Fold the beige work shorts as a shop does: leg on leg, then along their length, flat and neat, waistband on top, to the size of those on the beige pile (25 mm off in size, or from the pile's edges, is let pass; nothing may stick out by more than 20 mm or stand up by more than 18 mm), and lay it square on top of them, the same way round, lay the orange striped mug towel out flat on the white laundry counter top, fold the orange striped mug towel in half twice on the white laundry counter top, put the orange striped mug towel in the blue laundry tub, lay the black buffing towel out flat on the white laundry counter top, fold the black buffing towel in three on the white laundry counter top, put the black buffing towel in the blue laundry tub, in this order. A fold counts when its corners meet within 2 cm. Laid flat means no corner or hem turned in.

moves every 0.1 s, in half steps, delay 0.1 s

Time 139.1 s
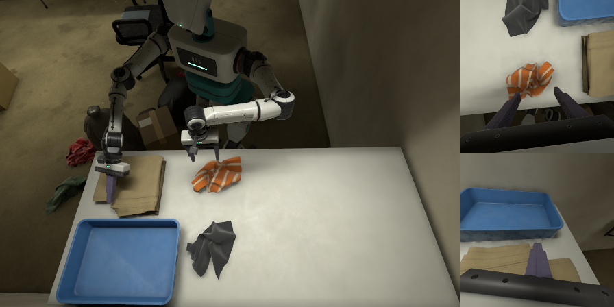C562 R357741325480562424403500525000e367688451 L462717362498600498400498497089e534663385

R498508491 L505500494503508498500
R498510497
R500514500
R500518500
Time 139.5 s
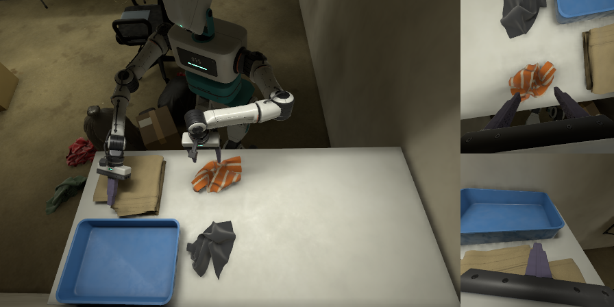C562 R357744323478561424404500527000e372690449 L463717361500600501400500502089e533663385

R500522500
R500520500
R500516500
R500512500
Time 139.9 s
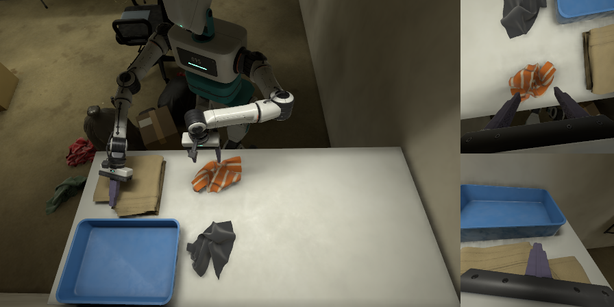C562 R357748323478561424404500527000e373693449 L463717361500600500400500502089e533663385

hold
hold
hold
R502504499
R500508500
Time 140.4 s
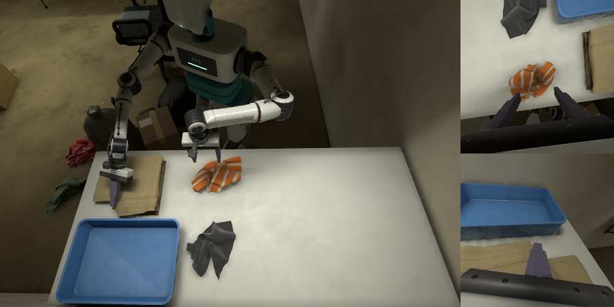C562 R357749323478561424404500527000e373694449 L463717361500600500400500502089e533663385

R500512500
R498514501
R500514500
R500518500
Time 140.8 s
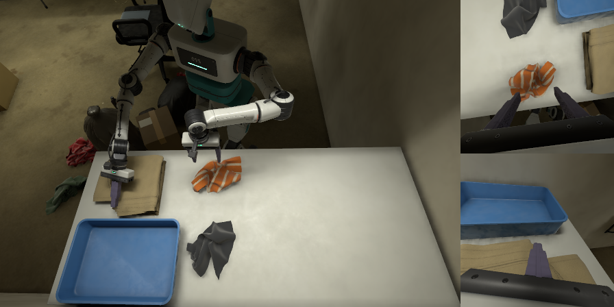C562 R357751323478561424404500527000e374695448 L463717361500600500400500502089e533663385

R498520501
R500522503
hold
hold
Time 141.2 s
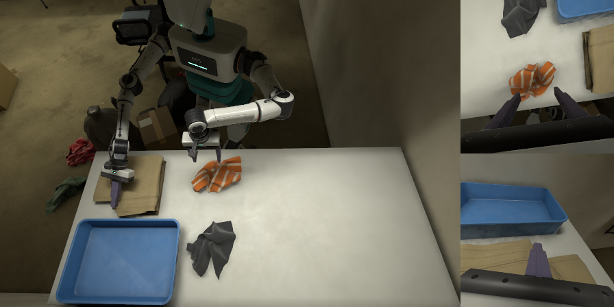C562 R357751323478560423404500527000e374695448 L463717361500600500400500502089e533663385

R498524501
hold
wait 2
R500526503
hold
